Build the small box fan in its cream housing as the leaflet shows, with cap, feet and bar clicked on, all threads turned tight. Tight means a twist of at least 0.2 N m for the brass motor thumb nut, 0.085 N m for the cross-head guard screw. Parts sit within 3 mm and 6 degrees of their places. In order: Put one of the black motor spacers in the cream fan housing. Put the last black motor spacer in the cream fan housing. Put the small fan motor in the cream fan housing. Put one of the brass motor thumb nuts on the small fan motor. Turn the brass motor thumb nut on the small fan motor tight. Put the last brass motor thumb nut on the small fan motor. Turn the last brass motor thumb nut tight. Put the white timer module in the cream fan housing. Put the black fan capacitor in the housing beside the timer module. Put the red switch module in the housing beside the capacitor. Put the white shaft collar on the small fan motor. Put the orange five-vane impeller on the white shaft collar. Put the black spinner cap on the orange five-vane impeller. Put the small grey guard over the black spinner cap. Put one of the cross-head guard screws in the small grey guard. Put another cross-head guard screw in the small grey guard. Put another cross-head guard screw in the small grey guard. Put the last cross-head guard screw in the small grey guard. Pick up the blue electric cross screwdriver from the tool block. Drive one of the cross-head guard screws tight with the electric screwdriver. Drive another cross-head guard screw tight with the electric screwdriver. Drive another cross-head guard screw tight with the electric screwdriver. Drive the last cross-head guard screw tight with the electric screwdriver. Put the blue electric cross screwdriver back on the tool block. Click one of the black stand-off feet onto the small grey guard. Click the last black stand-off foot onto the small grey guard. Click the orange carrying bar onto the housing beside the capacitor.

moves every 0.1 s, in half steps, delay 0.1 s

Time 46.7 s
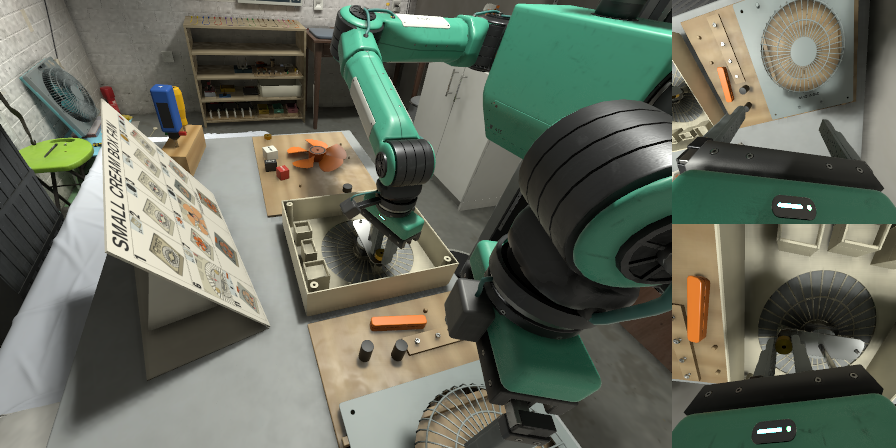C541 R531613356501600500448501586023e514533445 L535574282501600500486500401110e628532280

R501496504501546502500
R501496504501574502500
R501496504500604500500
R501496504500620500500
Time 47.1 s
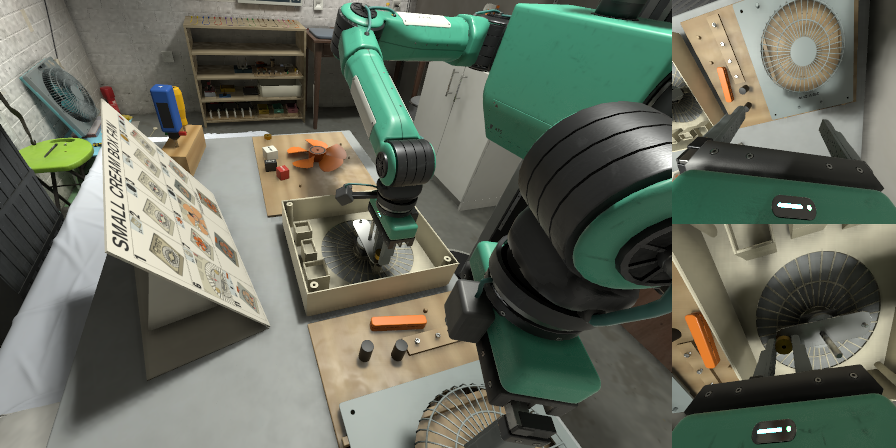C541 R531613356501600500497500600023e514532445 L535574282501600500486500401110e628532280

R501496504500622500500
R501496504501622502500
R500496504501608502512e504488494
R501496502500528500500
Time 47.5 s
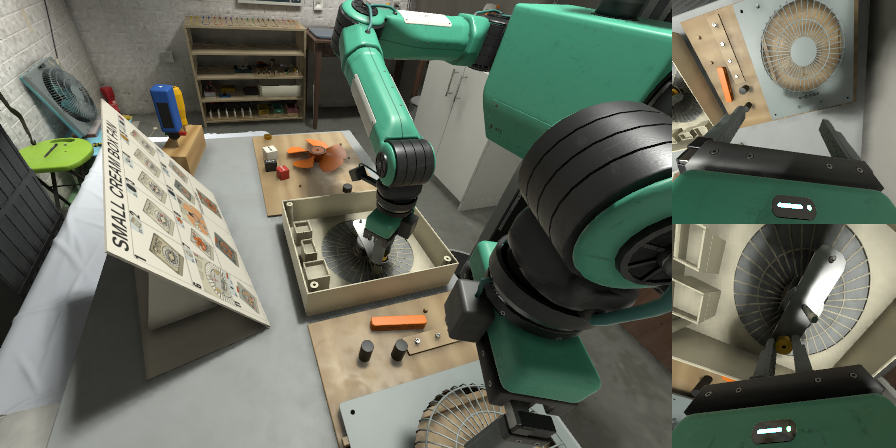C541 R531613356500600500573500569031e514530444 L535574282501600500486500401110e628532280

R501496502500440500500
R501500502500392500500
R501500502500382500500
R501498502500380500500
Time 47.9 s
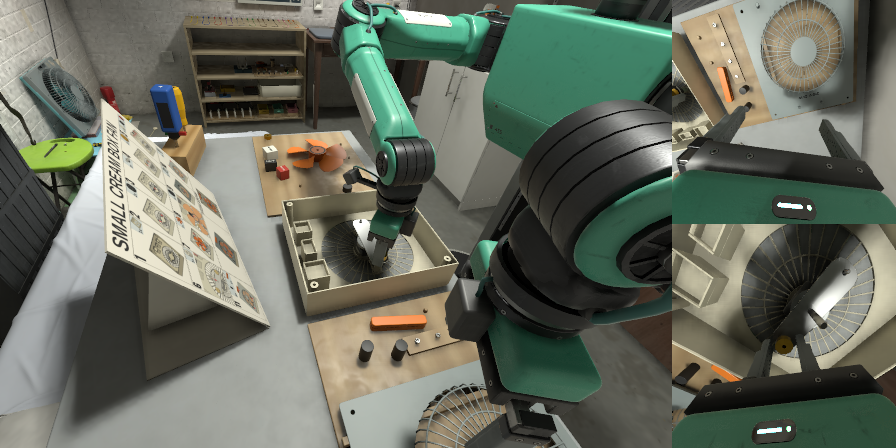C541 R531613356501600500522500598035e514532445 L535574282501600500486500401110e628532280

R501498504500382500500
R501498504500382500500
R501498504500382500500
R501498502500382500500e500508500
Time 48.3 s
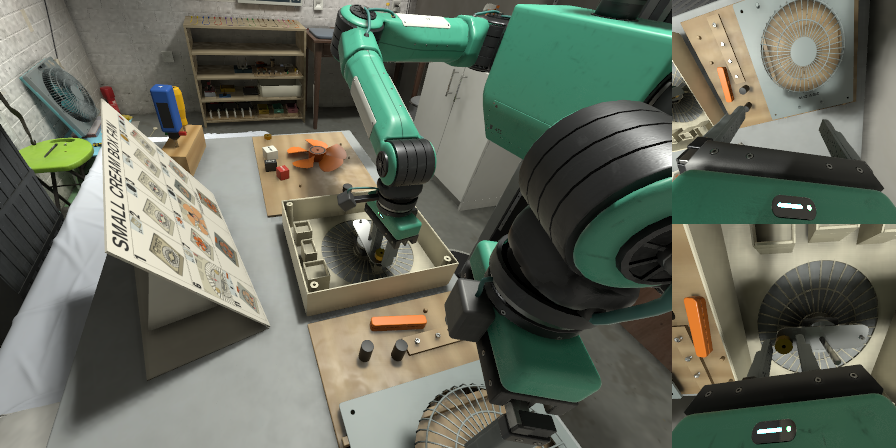C541 R531612356500600500442500581035e514534445 L535574282501600500486500401110e628532280

R501498502500382500500
R501498502500382500500
R501498502499382498500
R501498502499382498500
